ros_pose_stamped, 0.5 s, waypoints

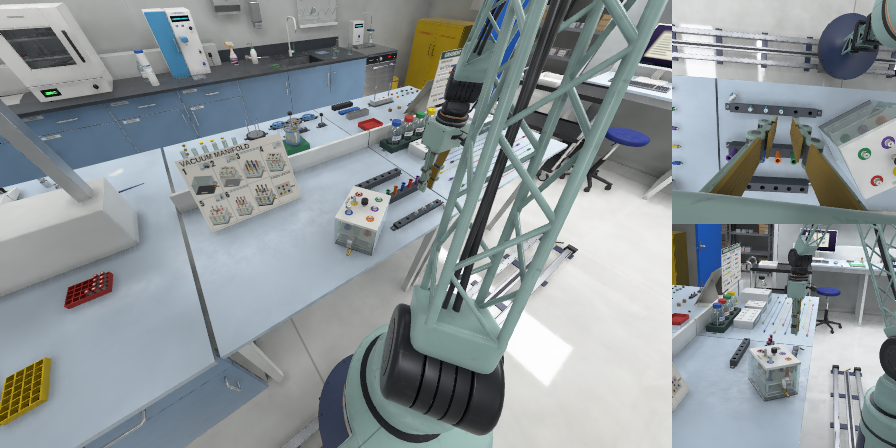R 446 -502 189, 0 2 -100, 5 100 2, 28. Base. Head -33 48. Camera 46 167 727, 57 -36 -74, -54 -84 0
pose: {position: {x: 0.4458, y: -0.5018, z: 0.1888}, orientation: {x: 0.025, y: 1.000, z: 0.008, w: 0.000}}
gripper: {position: 0.0278}
base: {forward: 0.0000, left: 0.0000, turn_left: 0.000}
head: {pan: -0.567, tilt: 0.835}

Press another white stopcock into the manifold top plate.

pose: {position: {x: 0.4440, y: -0.5083, z: 0.0723}, orientation: {x: -0.006, y: 1.000, z: 0.000, w: 0.001}}
base: {forward: -0.0001, left: -0.0001, turn_left: 0.000}
